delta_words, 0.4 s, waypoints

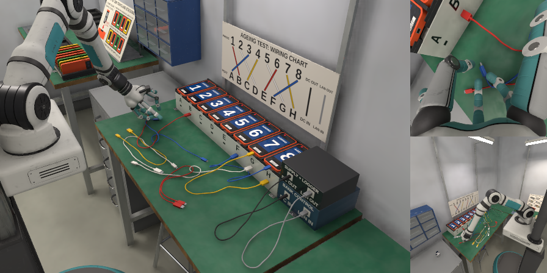R -228 812 1375, 63 76 13, -75 65 -15, 33, tips 0 -24 147, 113 -37 129, 14 20 146, -15 19 147, -113 -37 129. Base. Camera 861, -1 57 82, 100 1 0

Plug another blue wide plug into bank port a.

R left 8 away 1 tipaway 0 open 1t500499501i500500500m500500500r500500500l500500500 B500500500
